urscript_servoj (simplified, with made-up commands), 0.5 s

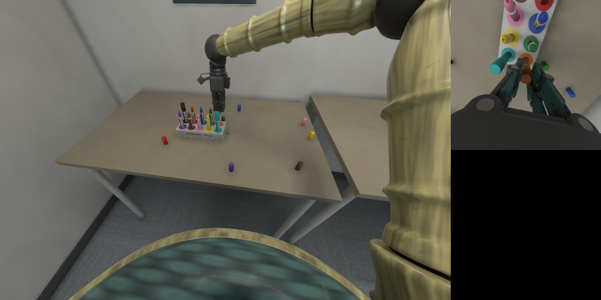R joints 128 5 54 84 -46 -70 -31, 760 133 146, 0 -1 -100, 100 -1 0, 17. Torso joints 448. Base. Camera 130 11 517, 68 10 -72, 14 -99 0
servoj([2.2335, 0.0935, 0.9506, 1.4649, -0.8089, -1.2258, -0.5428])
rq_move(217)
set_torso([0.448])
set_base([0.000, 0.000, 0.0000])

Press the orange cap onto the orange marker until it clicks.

servoj([2.2387, 0.0935, 0.9527, 1.4599, -0.8042, -1.2332, -0.5463])
rq_move(252)
set_base([0.000, 0.000, 0.0002])
